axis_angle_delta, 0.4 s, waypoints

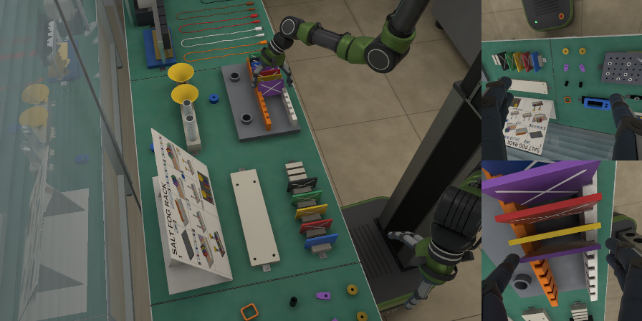R 349 -519 94, 1 15 -99, -98 20 2, 117, tips 0 -67 145, 12 66 147, -12 69 147. L 367 338 372, 10 -26 -96, 24 94 -23, 126, tips 0 75 145, 12 -74 147, -12 -74 147. Base. Camera 807 560 1299, -17 -54 -83, -95 30 0

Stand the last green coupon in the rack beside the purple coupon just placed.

right position: 1.1 1.3 5.2; rotation: -0.48 -0.84 0.27 4.9; gripper: 11.8; thumb: 0.0 -0.1 0.0; index: 0.0 0.1 0.0; middle: 0.0 -0.2 0.0
left position: 0.0 0.0 0.0
base: 0.1 -0.1 0.0
